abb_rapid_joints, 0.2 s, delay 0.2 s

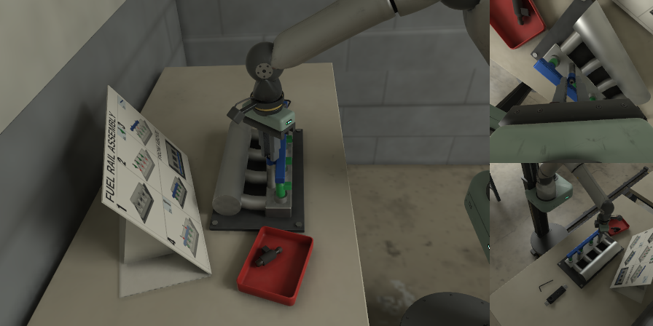R joints 9 32 8 87 -5 61 128, 603 -36 146, 0 0 -100, 79 -61 0, 16. Torso joints 516. Camera 543 707 729, 12 -77 -63, -99 -10 -8
MoveAbsJ [9.2,31.7,8.0,87.4,-5.0,61.3,127.7], vmax, fine, tool0;
g_MoveTo 16.3;
Set_torso [516.0];

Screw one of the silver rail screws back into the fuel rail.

MoveAbsJ [13.1,32.1,13.6,87.3,-8.4,61.6,112.3], vmax, fine, tool0;
